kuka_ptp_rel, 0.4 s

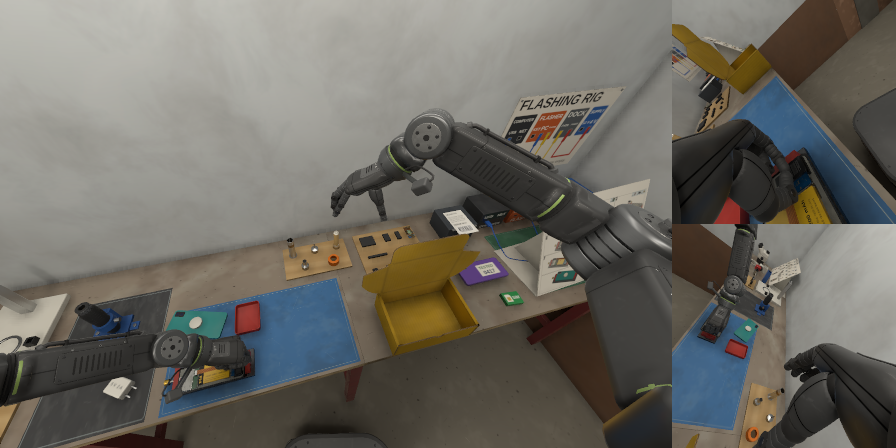R joints 77 38 -68 98 96 -71 -23, 508 -57 1143, 0 0 -100, 17 99 0, 81, tips 13 -10 103, 18 89 104, 3 90 105, -11 90 102, -24 88 86. L joints 47 66 -104 101 107 -15 -70, 321 242 792, 0 0 -100, -27 96 0, 0, tips 14 -33 91, 16 -43 91, 5 -37 62, -9 -34 55, -18 -33 50. Torso joints 836. Base. Camera 133 -1 1507, 69 -1 -72, -2 -100 0

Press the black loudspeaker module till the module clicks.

R: PTP_REL {A1 0.01, A2 -0.11, A3 -0.01, A4 -0.23, A5 0.04, A6 -0.04, A7 -0.12}
L: PTP_REL {A1 0.26, A2 0.15, A3 0.19, A4 0.15, A5 -0.18, A6 -0.42, A7 0.36}
L: GRIP(0.1)
L: SET_thumb({thumb_x 2.7, thumb_y -15.1, thumb_z -11.4})
L: SET_index({index_x 3.6, index_y 14.0, index_z -11.4})
L: SET_middle({middle_x 0.1, middle_y 0.1, middle_z -2.7})
L: SET_ring({ring_x 0.0, ring_y 0.0, ring_z -2.1})
L: SET_little({little_x 0.8, little_y 0.0, little_z -2.1})
